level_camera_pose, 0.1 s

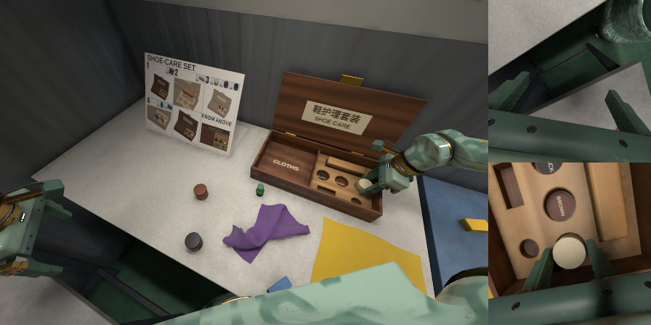R 395 507 300, -24 97 11, 44 1 90, 48. L -390 398 102, 0 100 0, 39 0 -92, 110. Base. Head -12 52. Camera 1348, 0 79 61, 100 0 0
R599627325476597511544501590048 L402600276500600500539500408110 B500500500 E500500

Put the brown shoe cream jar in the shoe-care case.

R598618325476597510544501590048
